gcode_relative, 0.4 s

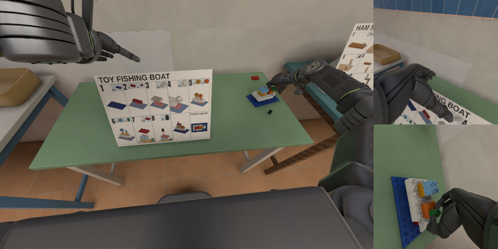R 621 -533 69, 24 -26 -94, 73 69 -1, 7, tips 16 25 90, 16 50 91, 5 38 53, -9 36 47, -18 35 42. L 477 125 364, 53 -51 -67, -69 -73 1, 81, tips 13 10 103, 18 -89 104, 3 -89 105, -11 -90 102, -24 -88 86. Base. Camera 122 -7 532, 56 -5 -83, -10 -100 0

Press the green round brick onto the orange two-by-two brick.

T1 G91 G1 X1.5 Y4.4 Z16.3 A0.6 B0.3 C-1.2 S18.6
T1 M100 (thumb) -1.5 -8.7 0.1
T1 M100 (index) -1.2 10.7 0.2
T1 M100 (middle) 0.0 -0.5 3.1
T1 M100 (ring) 0.2 -1.7 2.1
T1 M100 (little) -0.3 -0.5 2.0
